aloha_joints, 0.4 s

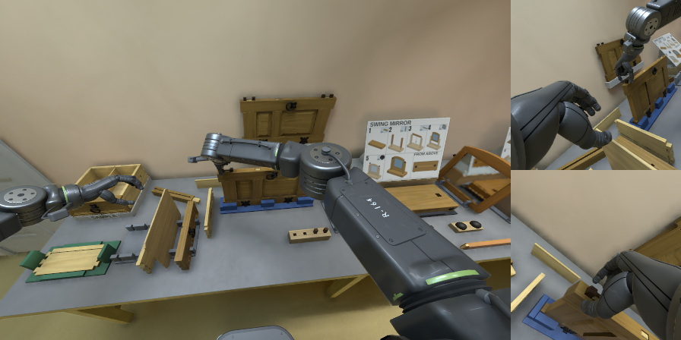R joints 86 -2 -98 59 53 -67 74, 640 82 255, 2 0 -100, 100 -3 2, 20, tips 13 17 104, 13 62 106, 6 37 62, -8 34 55, -18 33 49. L joints 53 86 -68 101 151 -32 -52, 497 331 303, 15 -55 -82, -83 38 -40, 35, tips 13 -16 104, 17 -63 105, 3 -64 105, -10 -64 102, -23 -66 92. Torso joints 789. Base. Head -5 43. Camera 137 -5 715, 73 -7 -68, -9 -100 0
[0.931, 1.505, -1.192, 1.755, 2.643, -0.566, -0.903, 0.43, 0.013, -0.016, 0.104, 0.017, -0.063, 0.105, 0.003, -0.064, 0.105, -0.010, -0.064, 0.102, -0.023, -0.066, 0.092, 1.501, -0.039, -1.705, 1.035, 0.933, -1.168, 1.286, 0.25, 0.013, 0.017, 0.104, 0.013, 0.062, 0.106, 0.006, 0.037, 0.062, -0.008, 0.034, 0.055, -0.018, 0.033, 0.049, 0.789, 0.000, 0.000, 0.000, -0.091, 0.751]

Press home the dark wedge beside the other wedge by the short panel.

[0.931, 1.505, -1.192, 1.756, 2.643, -0.566, -0.903, 0.44, 0.013, -0.015, 0.104, 0.017, -0.063, 0.105, 0.004, -0.064, 0.105, -0.010, -0.063, 0.102, -0.023, -0.065, 0.092, 1.531, 0.000, -1.689, 1.145, 0.937, -1.230, 1.327, 0.24, 0.013, 0.018, 0.104, 0.013, 0.062, 0.106, 0.006, 0.037, 0.061, -0.008, 0.034, 0.055, -0.018, 0.033, 0.050, 0.789, 0.000, 0.000, 0.000, -0.090, 0.751]
